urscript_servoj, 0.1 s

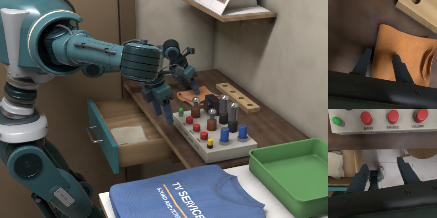R joints 108 73 -125 139 -115 67 -113, 342 -260 906, 26 3 -97, 7 -100 -1, 60. L joints 41 -6 -24 64 -1 -79 35, 635 75 820, 47 3 -88, 16 -98 6, 46. Torso joints 395. Base. Camera -286 -1537 1567, 40 82 -41, 90 -44 -1
servoj([1.8827, 1.2749, -2.1895, 2.4342, -2.0053, 1.1759, -1.9766]) # right
rq_move(115) # right
servoj([0.7200, -0.0968, -0.4235, 1.1154, -0.0159, -1.3753, 0.6102]) # left
rq_move(149) # left
set_torso([0.395])
set_base([0.000, 0.000, 0.0000])

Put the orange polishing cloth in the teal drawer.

servoj([1.8823, 1.2741, -2.1895, 2.4328, -2.0047, 1.1752, -1.9771]) # right
servoj([0.7175, -0.0975, -0.4244, 1.1058, -0.0178, -1.3631, 0.6118]) # left
set_base([0.000, 0.000, 0.0001])
